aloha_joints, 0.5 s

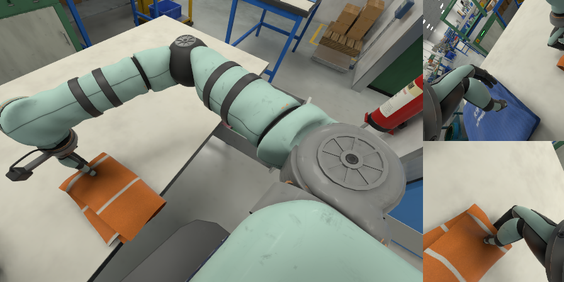R joints 93 29 -82 90 107 -95 94, 458 16 843, -47 -19 -86, 83 23 -50, 5, tips 11 24 106, 14 41 105, 3 42 106. L joints 51 74 -18 139 105 -119 105, 431 240 1002, 0 0 -100, -100 0 0, 40, tips 13 -13 104, 18 -65 105, 3 -66 105. Torso joints 199. Base. Head -43 49. Camera 142 -52 1306, 34 -45 -83, -67 -73 13
[0.894, 1.296, -0.318, 2.430, 1.828, -2.071, 1.835, 0.50, 0.013, -0.013, 0.104, 0.018, -0.065, 0.105, 0.003, -0.066, 0.105, 1.627, 0.498, -1.436, 1.573, 1.869, -1.660, 1.638, 0.06, 0.011, 0.024, 0.106, 0.014, 0.041, 0.105, 0.003, 0.042, 0.106, 0.199, 0.000, 0.000, 0.000, -0.751, 0.851]

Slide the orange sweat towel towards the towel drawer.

[0.894, 1.296, -0.318, 2.431, 1.828, -2.071, 1.836, 0.50, 0.013, -0.013, 0.105, 0.018, -0.066, 0.106, 0.003, -0.066, 0.105, 1.695, 0.545, -1.412, 1.613, 1.948, -1.694, 1.662, 0.00, 0.015, 0.053, 0.096, 0.017, 0.030, 0.100, 0.004, 0.035, 0.102, 0.199, 0.000, 0.000, 0.000, -0.749, 0.851]
